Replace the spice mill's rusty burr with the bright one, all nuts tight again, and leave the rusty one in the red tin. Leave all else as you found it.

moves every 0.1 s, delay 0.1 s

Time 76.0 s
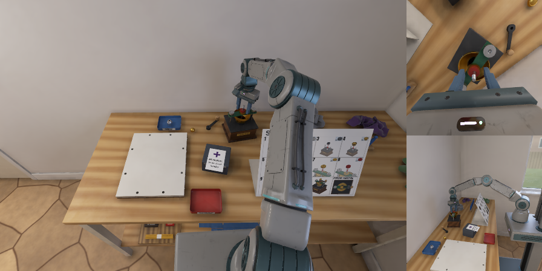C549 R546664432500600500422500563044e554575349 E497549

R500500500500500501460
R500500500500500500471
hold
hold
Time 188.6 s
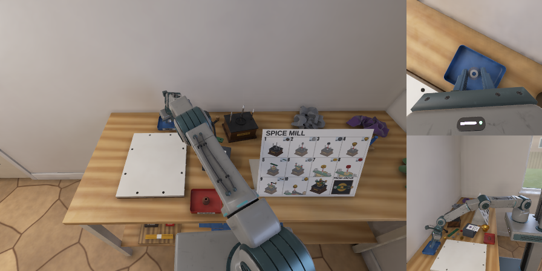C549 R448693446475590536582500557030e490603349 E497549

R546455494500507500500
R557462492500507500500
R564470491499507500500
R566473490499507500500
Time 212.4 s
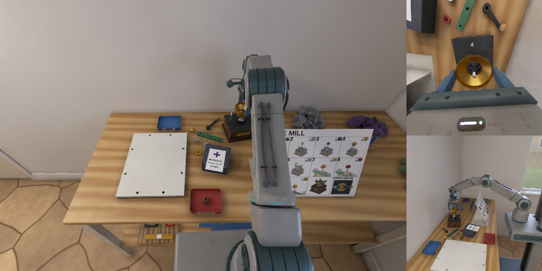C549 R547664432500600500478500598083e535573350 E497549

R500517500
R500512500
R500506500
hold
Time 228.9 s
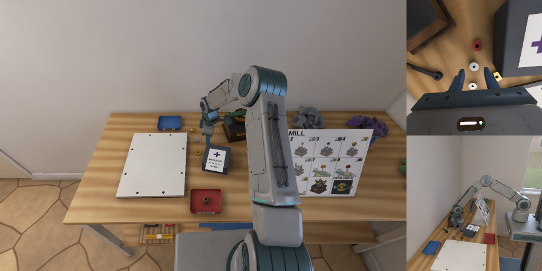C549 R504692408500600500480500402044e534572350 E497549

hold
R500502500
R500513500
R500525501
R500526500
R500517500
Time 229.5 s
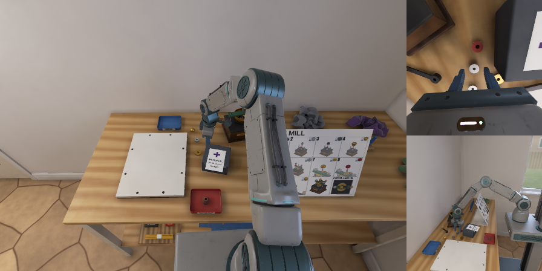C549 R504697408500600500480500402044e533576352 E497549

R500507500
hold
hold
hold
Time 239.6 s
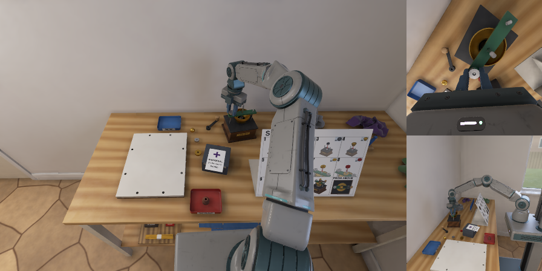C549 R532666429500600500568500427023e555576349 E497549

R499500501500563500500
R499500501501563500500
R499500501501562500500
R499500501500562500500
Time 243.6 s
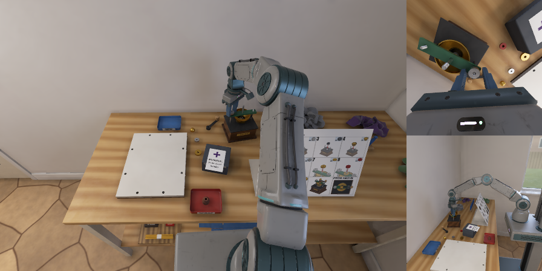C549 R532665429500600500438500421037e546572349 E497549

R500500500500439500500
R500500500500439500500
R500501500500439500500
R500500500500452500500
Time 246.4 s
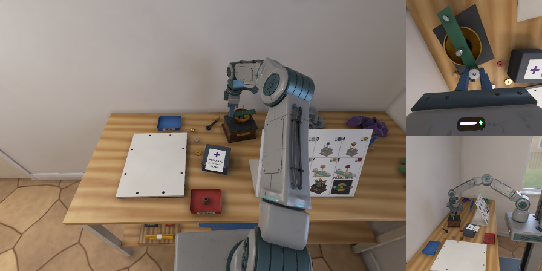C549 R532666429500600500476500403023e548573349 E497549

R499500501500562500500
R499500501500563500500
R499500501500563500500
R499500501500563500500
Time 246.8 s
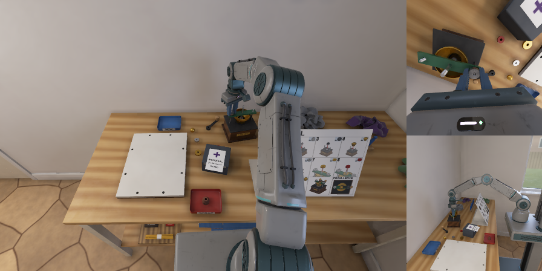C549 R532666429500600500410500456023e542571349 E497549

R499500501500563500500
R499500501500563500500
R500500501500563500500
R500500501500563500500e488500500
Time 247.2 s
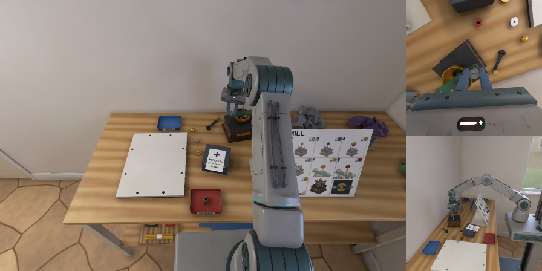C549 R532666429500600500409500542023e536570349 E497549

R500500501500563500500
R500500501500563500500
R500500501500562500500
R500500501500562500500
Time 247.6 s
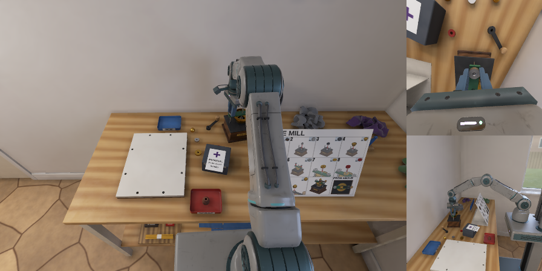C549 R532666429500600500474500597023e530570349 E497549

R500500501500563500500
R500500500500550500500
R500500500500527500500
R500500500500508500514
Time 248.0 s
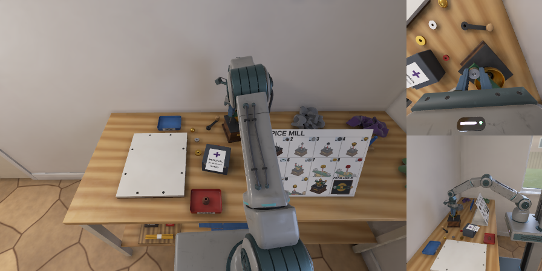C549 R532666429500600500553500585023e524570349 E497549

hold
hold
hold
R500500500500487500500
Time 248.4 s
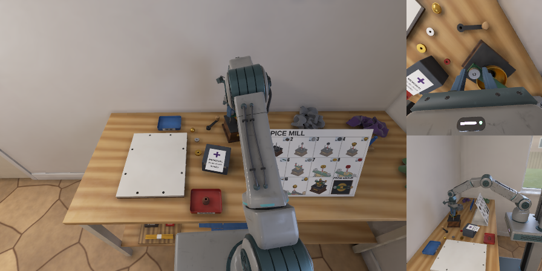C549 R532666429500600500559500581037e524571349 E497549

R500500500500464500500
R500500500500446500500
R501500500500440500500
R500500500500439500500
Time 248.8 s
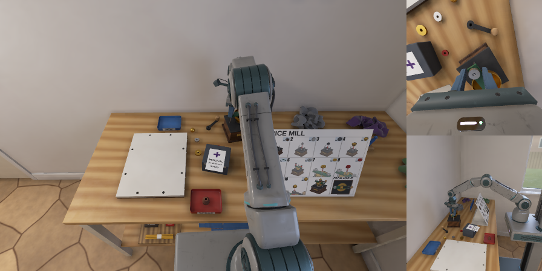C549 R532666429500600500521500598037e527570349 E497549

R500499500500439500500
R500499500500439500500
R500499500500439500500
R500500500501439500500
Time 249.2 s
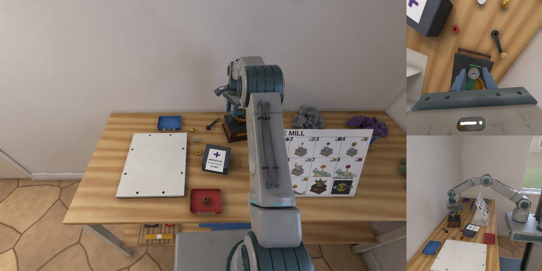C549 R532666429500600500440500580037e532570349 E497549

R501500500501439500500
R500500500500439500500
R500500500500439500500e518504501
R500501500500439500500
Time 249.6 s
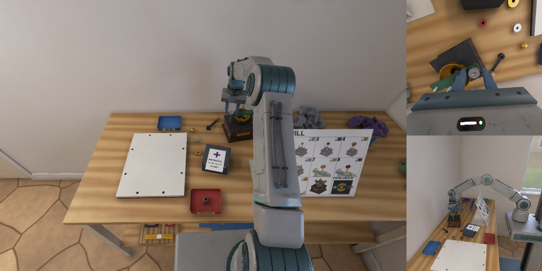C549 R532666429500600500400500507037e538570349 E497549

R501500499500439500500
R500500499500439499500
R500500500500439499500
R500500500500438500500
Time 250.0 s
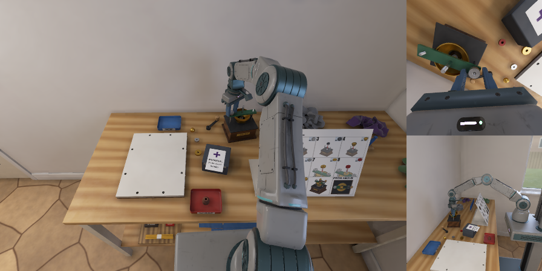C549 R532666429500600500429500429037e545571349 E497549

R500500500500439500500
R500500500500439500500
R500500500500439500500
R500500500500451500500
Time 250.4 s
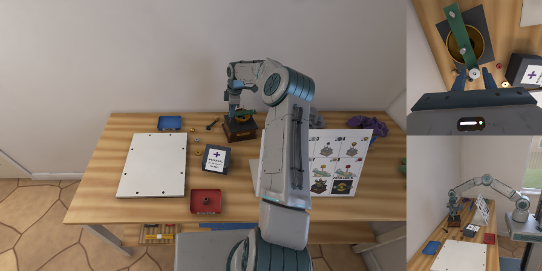C549 R532666429500600500507500400037e550574349 E497549

R500500500500474500500
hold
hold
hold
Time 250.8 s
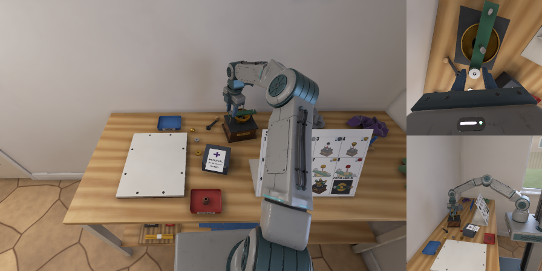C549 R532666429500600500550500413037e553575349 E497549

R500500500500477500500e508505500
R500500500500457500500
R501500500500463500500
hold
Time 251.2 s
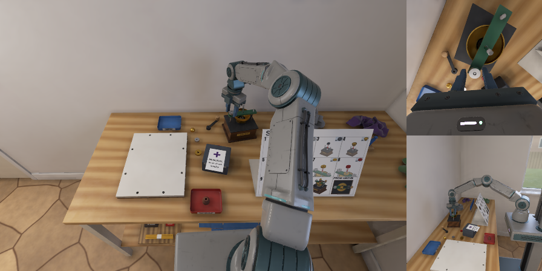C549 R532666429500600500572500431037e555577349 E497549

hold
R499500500
hold
R500500500500500500463
hold
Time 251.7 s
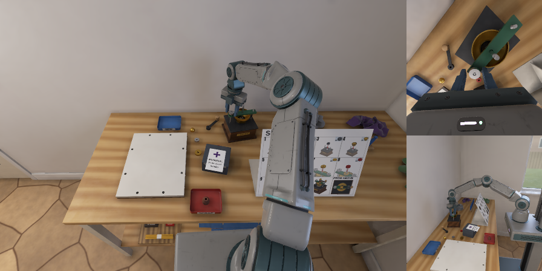C549 R532666429500600500581500441037e556577349 E497549

hold
hold
R499500500500513500500
R499500500500536500500
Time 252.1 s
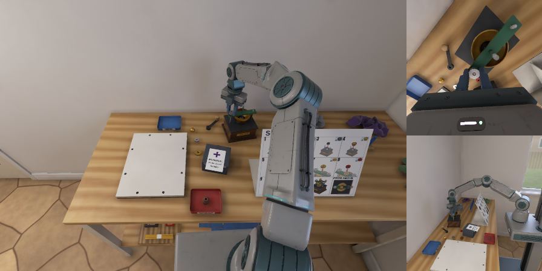C549 R532666429501600500581499441023e556577349 E497549

R499500500501555501500
R499500500501562500500
R499500500500563500500
R499500501500563500500
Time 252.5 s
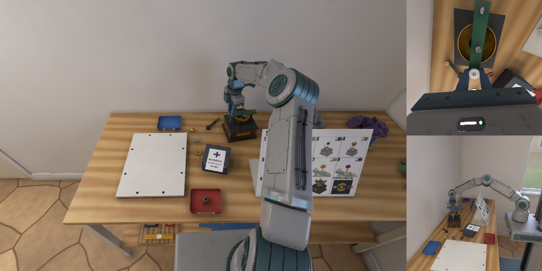C549 R532666429500600500530500404023e552574349 E497549

R499500501500563500500
R499500501500563500500
R499500501500563500500
R500500501500563500500e488497500
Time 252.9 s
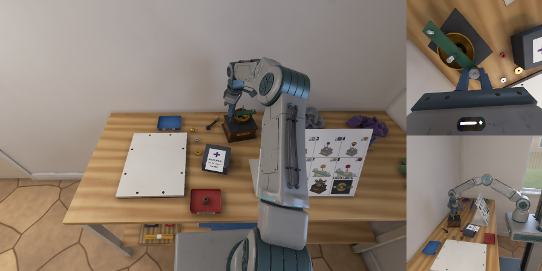C549 R532666429500600500445500416023e546572349 E497549

R500500501500562500500
R500500501500562500500
R499500501500563500500
R499500501500563500500
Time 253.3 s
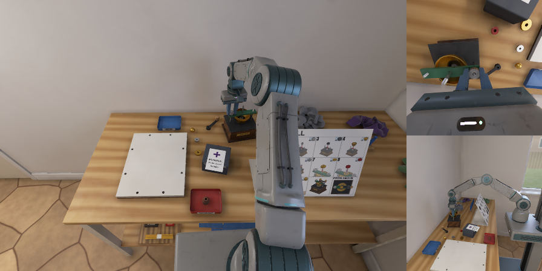C549 R532666429500600500401500488023e540571349 E497549

R499500501500563500500
R499500501500563500500
R500500501500563500500
R500500501500563500500
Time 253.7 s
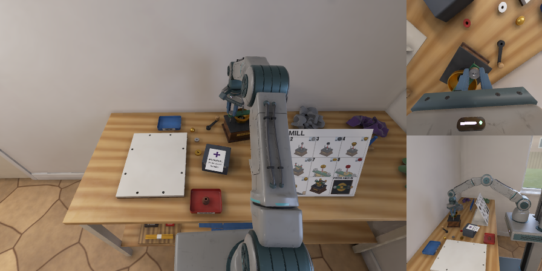C549 R532666429500600500428501569023e534570349 E497549

R500500501500563500500
R500500501500563500500
R500500501500562500500
R500500501500563500500
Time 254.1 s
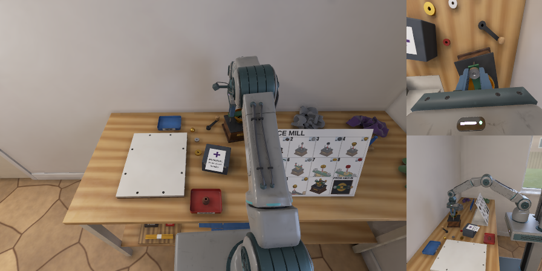C549 R532666429500600500507500600023e527570349 E497549

R500500501500550500500
R500500500500528500500
hold
R500500500
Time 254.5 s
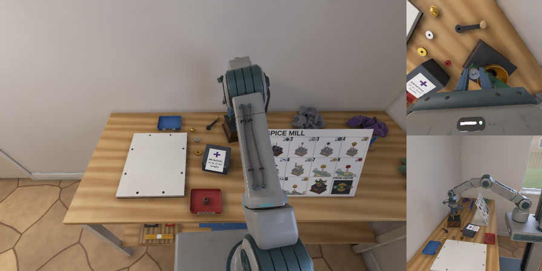C549 R532666429500600500565500576023e523571349 E497549

hold
R500500500500502500521
hold
hold
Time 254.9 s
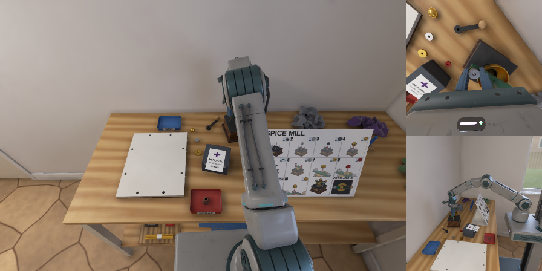C549 R532666429500600500566500575038e522571349 E497549

hold
hold
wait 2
R500490500
R498480499500496500500
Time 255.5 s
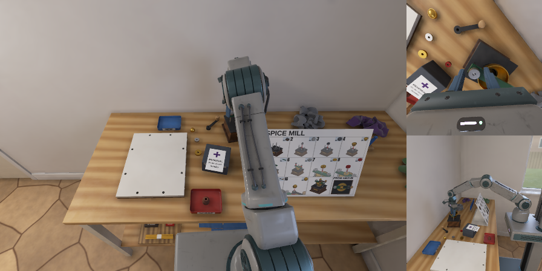C549 R532666429500600500567500574044e522571349 E497549

R488477496500478500500
R476485491500457500500
R467500489500446500500e499488492
R464513488500443500500e499494496
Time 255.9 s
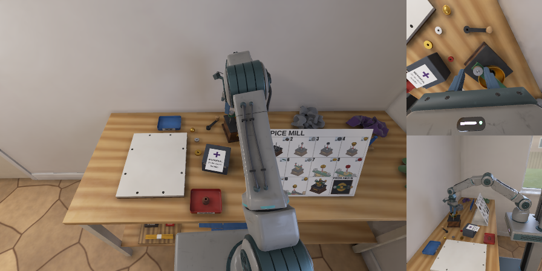C549 R527659428500600500543500590044e522566346 E497549

R465522488500443500500e498499499
R465524489500443500500e497502501
R466525489500443500500e498505502
R467526489500443500500e498508504
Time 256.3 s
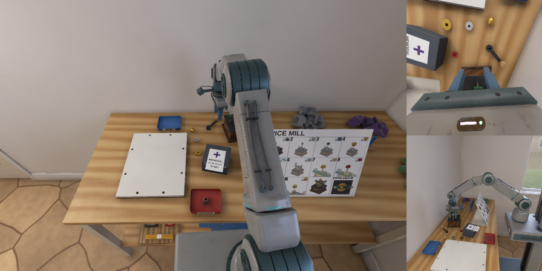C549 R513666423500600500466500594044e521565345 E497549

R468528489500443500500e499510505
R468528489500444500500
R469529489500444500500
R470531490500444500500
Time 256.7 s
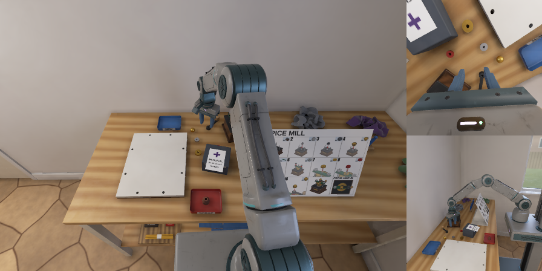C549 R500677418500600500409501541044e520569347 E497549

R475532492500445500500
R481531494500451500500
R490520496500469501500
R496508499
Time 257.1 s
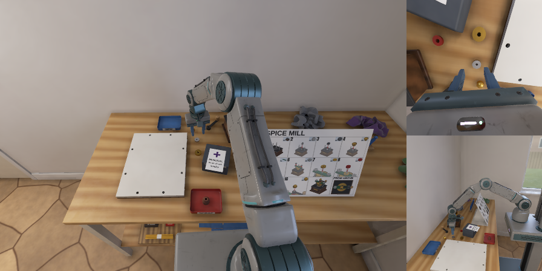C549 R489690415501600500406501467044e520577351 E497549

R500500500501498500500
hold
R500500500500500500500
hold
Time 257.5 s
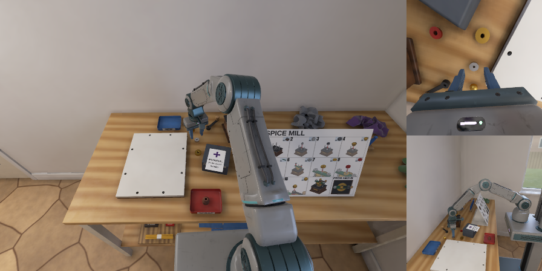C549 R488692414500600500410500457044e520578352 E497549

hold
R500513500
R501525500
R501528500
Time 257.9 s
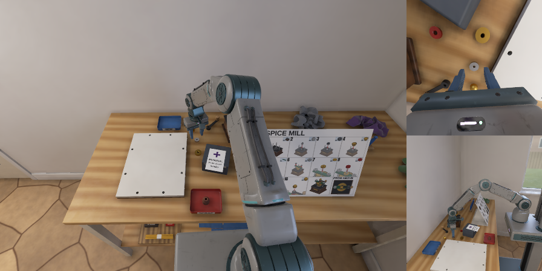C549 R488693415500600500410500457044e520579352 E497549

R500518501
R500508500
hold
hold
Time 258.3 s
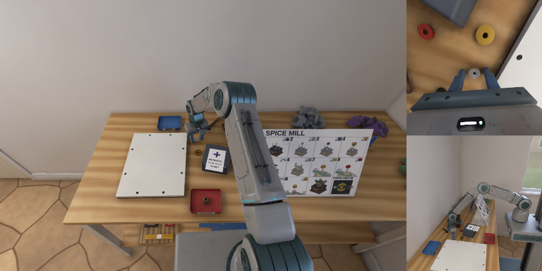C549 R489701415500600500410500457044e519585354 E497549

hold
R500500500500500500460
R500500500500500500460
R500500500500500500460
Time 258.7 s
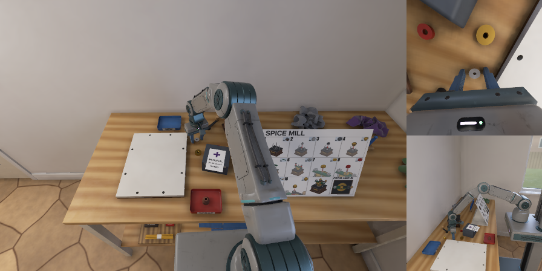C549 R489701415500600500410500457027e519585354 E497549

R500500500500500500490
R500500500500500500490
R500499500500500500490
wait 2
R500500499
hold
R500500500
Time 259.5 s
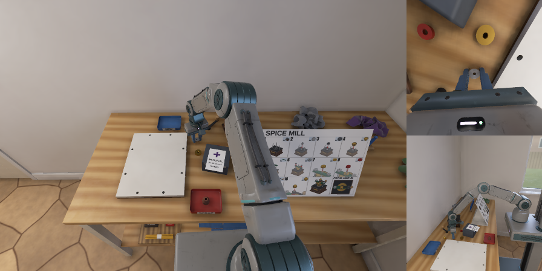C549 R489701414500600500410500457024e519585354 E497549

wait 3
R500494500
R501485500500498500500
R505465501500486500500
R511448502500472500500
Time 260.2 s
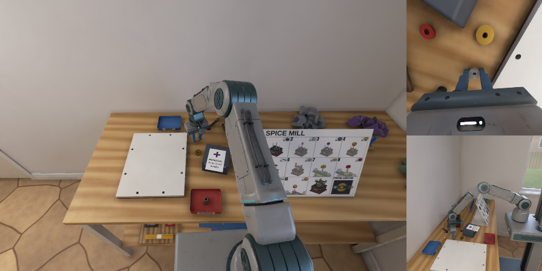C549 R489699414500600500410500456024e519583353 E497549

R522439506500462500500
R532440509500459500500
R543445512499458500500
R551451514499458500500
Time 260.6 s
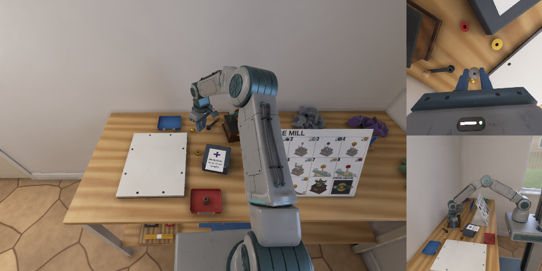C549 R496677417500600500440500420024e530571349 E497549

R556458516500458500500e543493493
R558463516500458500500e541497493
R560464517500458499500e538501494
R560465517500458499500e533504495
